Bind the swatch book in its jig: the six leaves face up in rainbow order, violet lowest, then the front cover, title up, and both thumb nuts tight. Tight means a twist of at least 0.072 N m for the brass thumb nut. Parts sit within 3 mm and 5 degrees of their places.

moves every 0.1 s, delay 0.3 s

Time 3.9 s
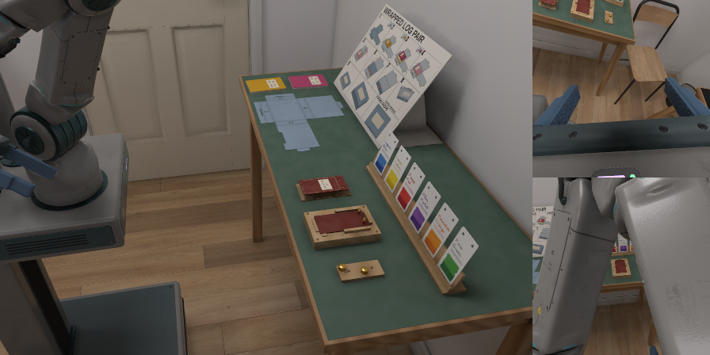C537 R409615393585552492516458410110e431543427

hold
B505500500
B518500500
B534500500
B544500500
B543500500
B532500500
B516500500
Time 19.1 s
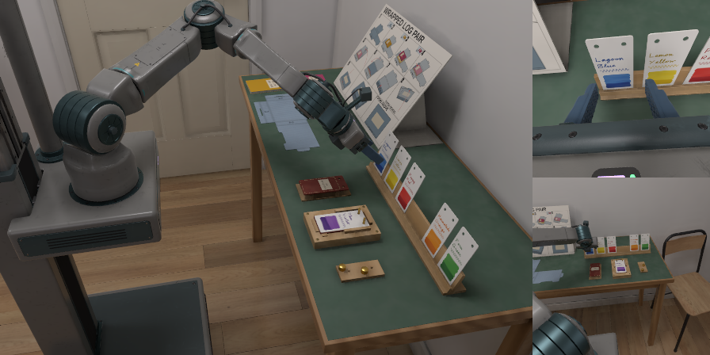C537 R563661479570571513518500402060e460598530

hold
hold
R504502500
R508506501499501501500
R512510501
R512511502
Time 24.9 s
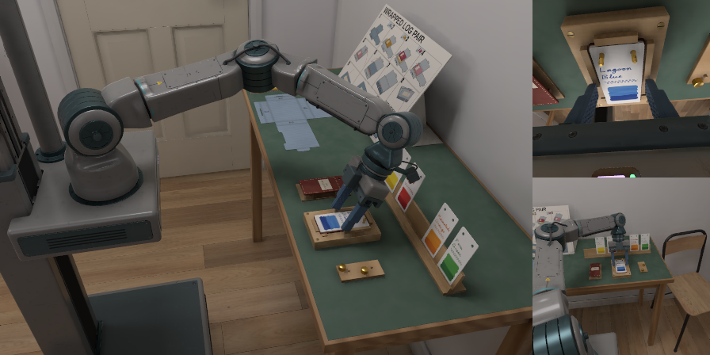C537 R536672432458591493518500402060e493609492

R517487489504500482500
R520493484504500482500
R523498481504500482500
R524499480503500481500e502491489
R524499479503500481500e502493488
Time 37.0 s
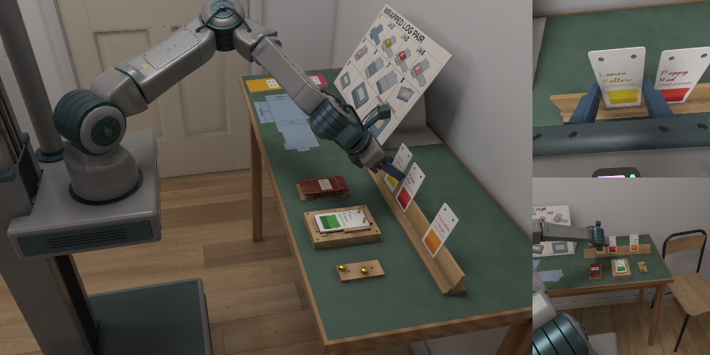C537 R573664465574566512517499401053e472594517

R479497492496500519500e500494496
R479499489496500519500
R480502487496500519500
R480503484497500519500
R481505481497501519500
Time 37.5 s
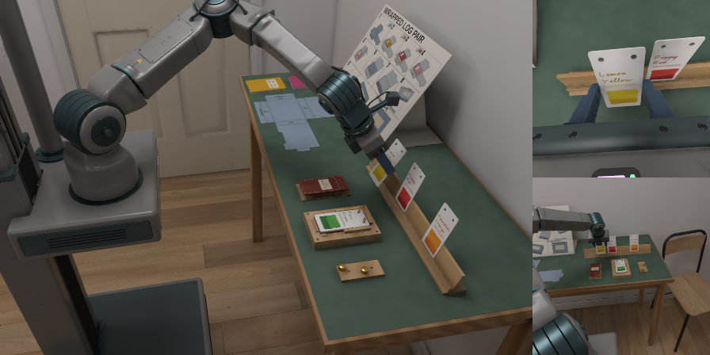C537 R565659463552585509518499402053e470585514

R482506478496501519500
R482507478496500519500
R481506478497499519500
R481505477497500519500
R482505477497500519500e517516483
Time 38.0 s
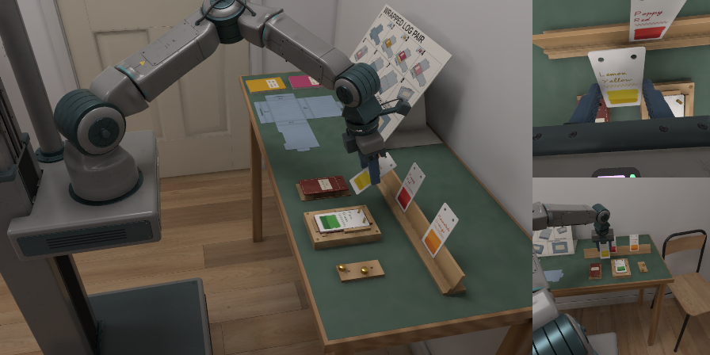C537 R555660456525597504518500402053e476587509

R482505477496500519500
R482505477496500519500
R482504478497500519500
R482504479497500518500
R485504482497500515500
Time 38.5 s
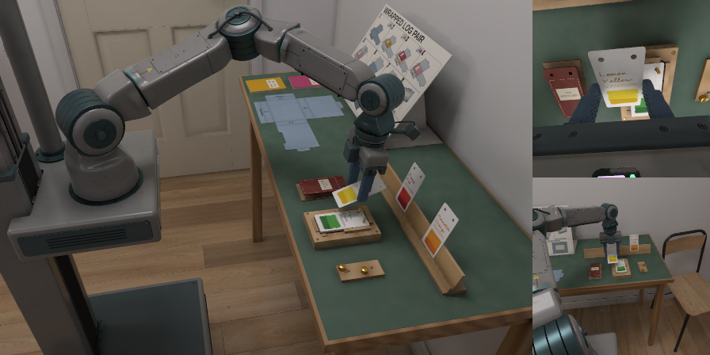C537 R546663444491600498518500402053e484594500

R489503486498500511500
R493501492499500507500
R497500496
R499500499500500501500
hold
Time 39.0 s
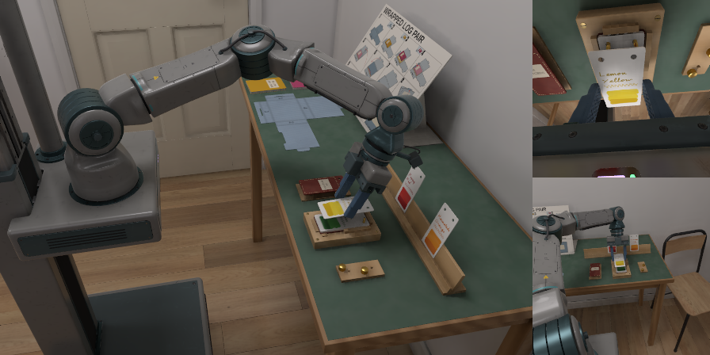C537 R537665433460591493518500402053e491601491

hold
hold
R500505500
R500511500
R500514500
R499512500
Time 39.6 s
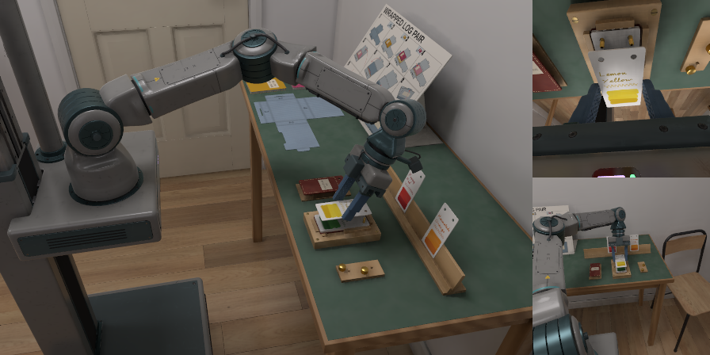C537 R536665432457590492518500402053e492602490

R499510500
R500508500500500500510
R500505500500500500507
hold
hold
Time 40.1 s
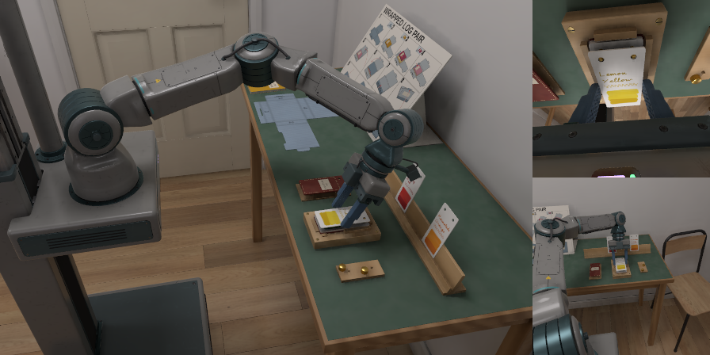C537 R536671432457590493518500402053e492605491

R500500500
R501495500500500497500
R503489500501500493500
R507484499502500488500e493484507
R512483497503500484500
R516487495503500482500
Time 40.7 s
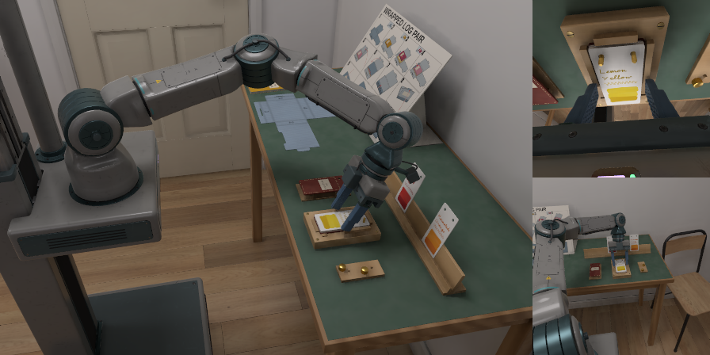C537 R536672432458590493518500402060e492605491

R518492493503500482500
R520497490503500482500
R522498489504500482500
R522499489504500482500
R522499489504500482500
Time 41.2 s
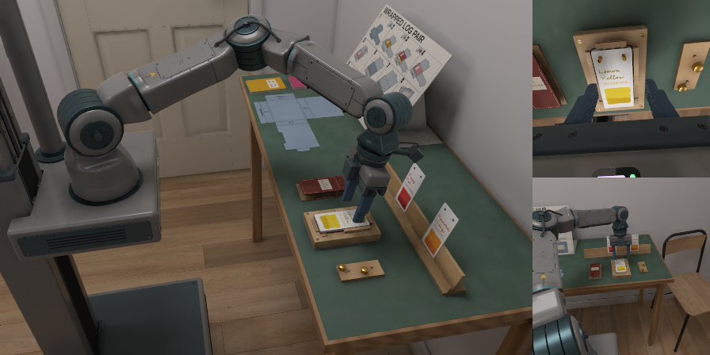C537 R541665431481598496518500402060e488595493

R522499489503500481500e500491493
R521498489503500481500e500492493
R521498490503500481500e500492491
R522497489504500481500e501492488
R521497488504500482500
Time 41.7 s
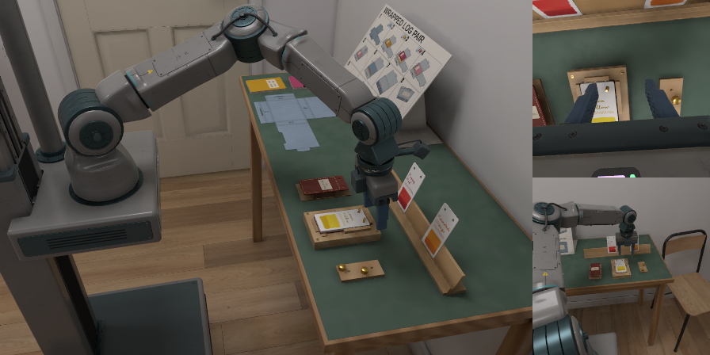C537 R554664425517599503518500402060e488589489

R521497489503500482500
R521497490503500481500
R521496489504500481500
R520496488504500482500
R520496489503500482500
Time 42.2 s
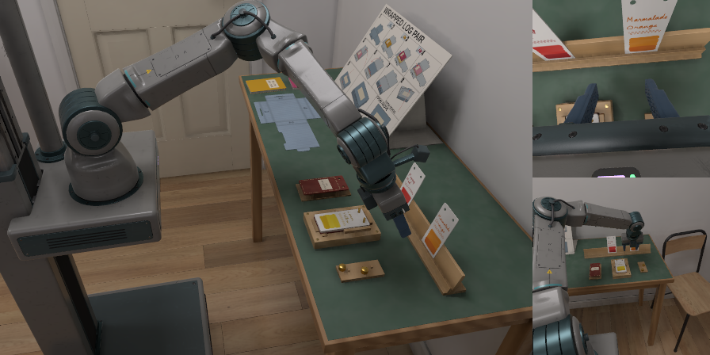C537 R565664419547588509518500402060e489585483

R516496491502500485500
R512497493502500488500
R508498496502500493500
R504500498501500496500
hold
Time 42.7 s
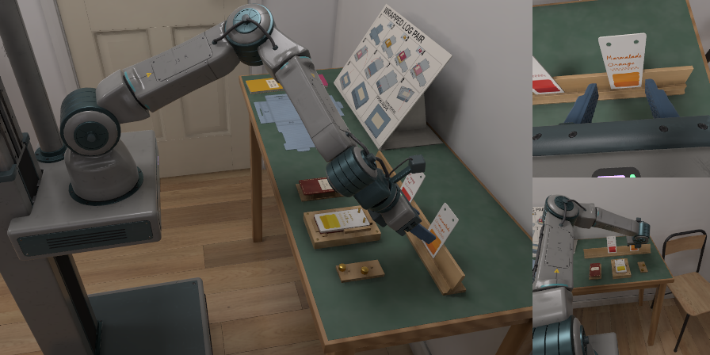C537 R574662414570570513518500402060e491585475

hold
hold
R503502502
R507506503500500501500
R511510504
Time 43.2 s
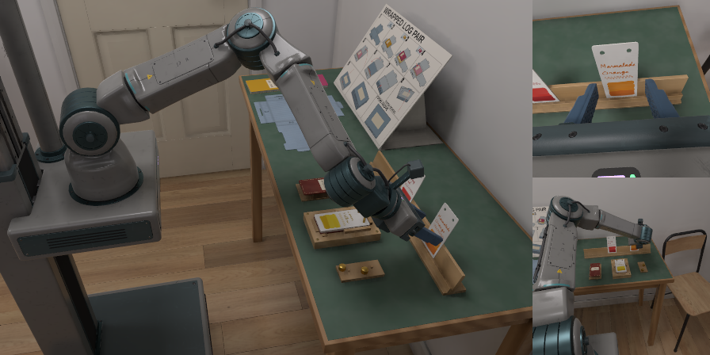C537 R577661413576563514518500402060e492586473

R512511503499501501500
R509508502
R505504502500500500500
R502501500
hold
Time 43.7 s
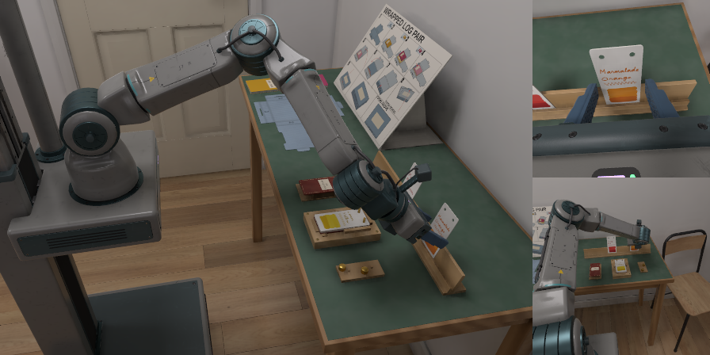C537 R581665414576564513518500402060e493589473

hold
R500500500500500500489
hold
hold
hold
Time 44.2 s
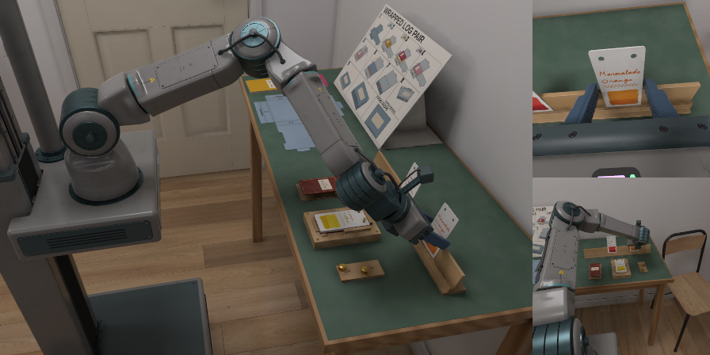C537 R582666414576564514518500402060e493590472

R500499500500500500495
R502493500
R502487500500500501500e498497503
R496485500499500507500e496493505
R488488499497500513500
R482490497496500517500
R478495497496500519500
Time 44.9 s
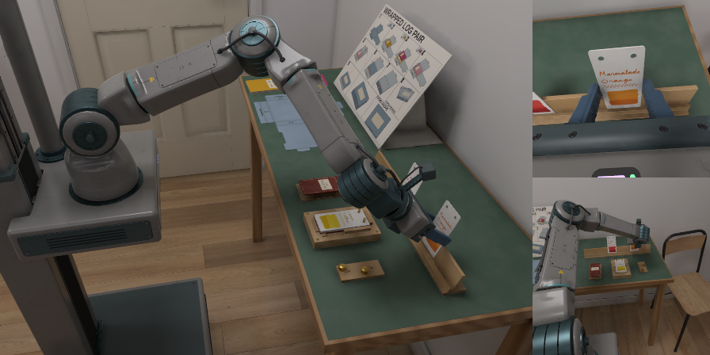C537 R583663414575564514518500402053e493590473

R477498499497500519500
R477499502497500519500
R476501505497500519500
R476503508496500519500
R476505511496500519500
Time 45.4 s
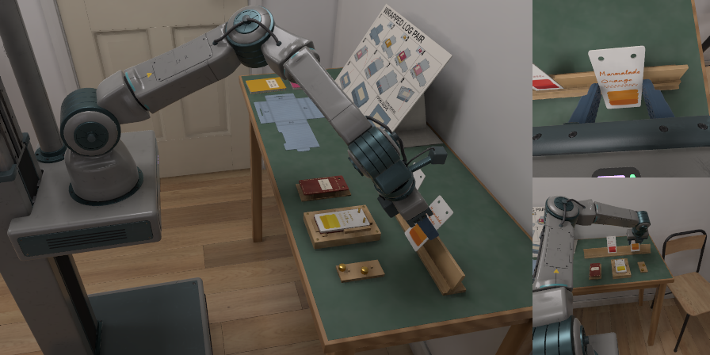C537 R574659413554583510518500402053e491586475

R476506513496500519500
R475507514497500519500
R474507515497500519500
R474505514497500519500
R475505515496500519500
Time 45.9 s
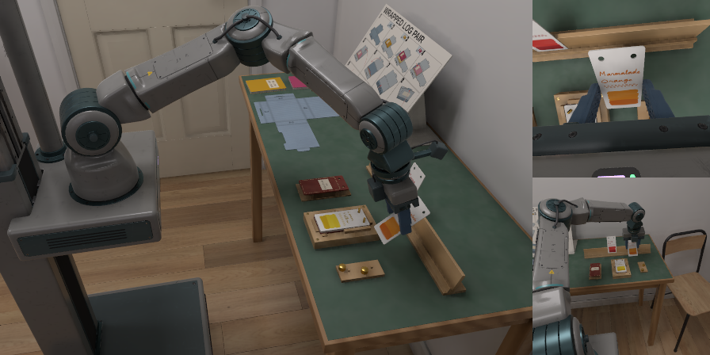C537 R562661418524597504518499402053e490588481

R475505515496500519500e502516511
R475505515497500519500e502517510
R474504514497500519500
R475504513497500519500
R480503512497500516500
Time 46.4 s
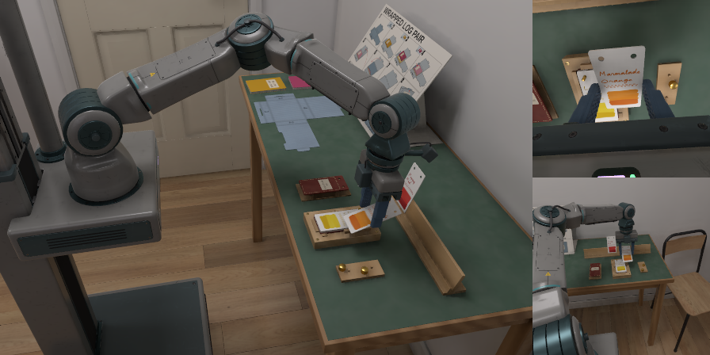C537 R550663425494600498518499402053e490594487

R486503509498500512500
R491501505499500507500
R495500503
R498500501500500501500
hold
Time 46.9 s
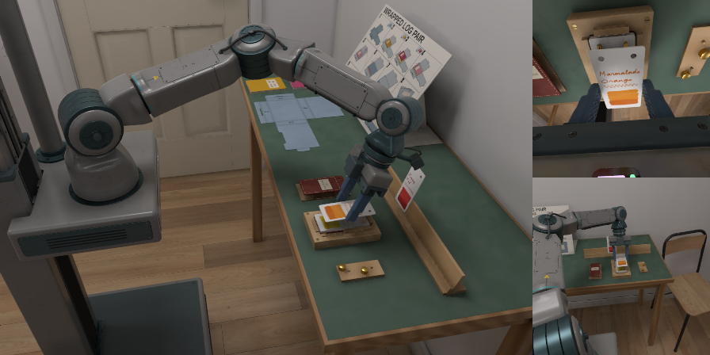C537 R537665432463592493518500402053e491600491

hold
hold
R500506500
R500512500501500499500
R500514500
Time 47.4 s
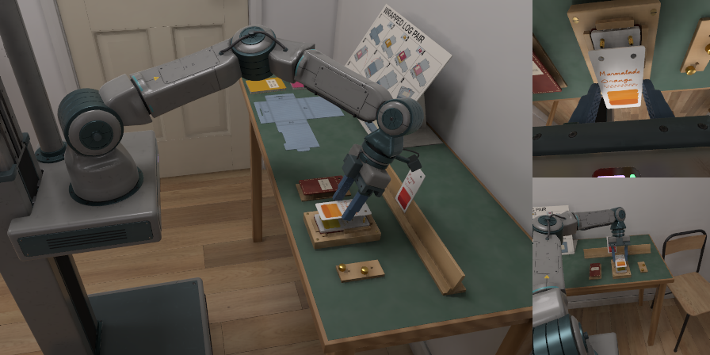C537 R536665432460591493518500402053e491601491

R500511500
R500510500
R500508500500500500510
R500505500500500500507
hold
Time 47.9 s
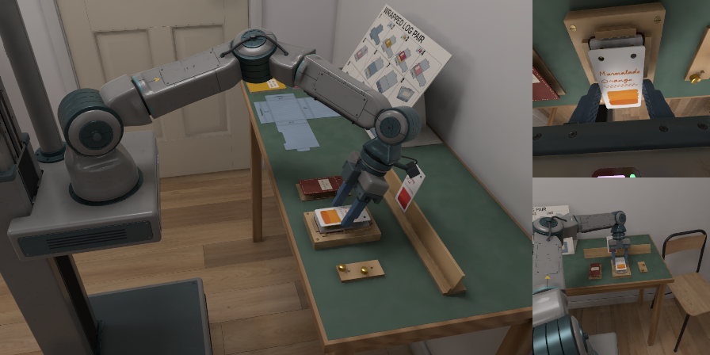C537 R536669432460592493518501402053e491603491

hold
R500500501500500499500
R501495501501500496500
R504489501501500493500
R508483502502500488500
